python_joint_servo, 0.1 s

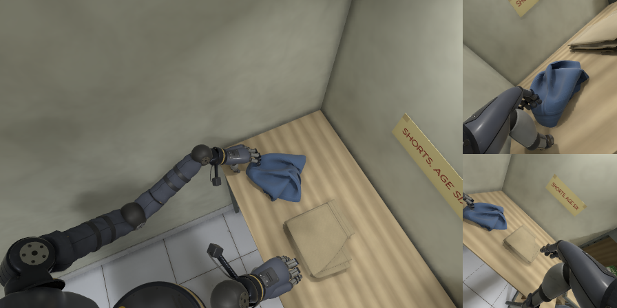R joints 87 30 -64 102 -123 99 -118, 575 -93 1081, 0 0 -100, 100 0 0, 96, tips 15 -12 123, 21 106 124, 4 106 125, -13 107 122, -28 104 102. L joints 41 14 1 65 31 -59 -25, 735 292 836, 25 -7 -97, -93 25 -26, 67, tips 15 -6 125, 21 -88 126, 4 -88 125, -12 -89 122, -27 -90 109. Torso joints 657. Base. Camera 512 -156 1916, 16 43 -89, 86 -50 -9
right.servo_j([1.515, 0.516, -1.126, 1.782, -2.149, 1.730, -2.061])
right.gripper.move(0.096)
right.move_thumb(0.015, -0.012, 0.123)
right.move_index(0.021, 0.106, 0.124)
right.move_middle(0.004, 0.106, 0.125)
right.move_ring(-0.013, 0.107, 0.122)
right.move_little(-0.028, 0.104, 0.102)
left.servo_j([0.707, 0.245, 0.019, 1.142, 0.537, -1.023, -0.436])
left.gripper.move(0.067)
left.move_thumb(0.015, -0.006, 0.125)
left.move_index(0.021, -0.088, 0.126)
left.move_middle(0.004, -0.088, 0.125)
left.move_ring(-0.012, -0.089, 0.122)
left.move_little(-0.027, -0.090, 0.109)
torso.move(0.657)
base.move(0.000, 0.000, 0.000)

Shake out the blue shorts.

left.servo_j([0.706, 0.242, 0.018, 1.124, 0.540, -1.006, -0.446])
left.move_index(0.021, -0.088, 0.125)
left.move_ring(-0.013, -0.090, 0.122)
left.move_little(-0.028, -0.091, 0.109)
